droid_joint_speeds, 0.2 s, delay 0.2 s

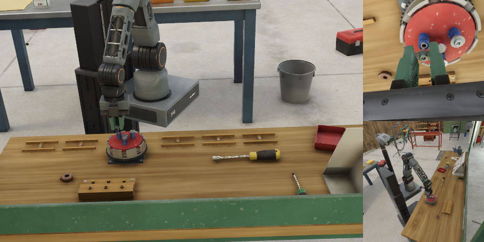R joints 80 10 131 0 39 -17, 118 -327 915, 0 -1 -100, 89 46 0, 19. Torso joints 474. Base. Camera 1025 -1490 1740, -43 76 -49, 88 47 -4

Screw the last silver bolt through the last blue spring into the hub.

[0.00, 0.05, 0.01, 0.00, -0.06, 0.00, 1.00, 0.000, 0.000, 0.000, 0.00]
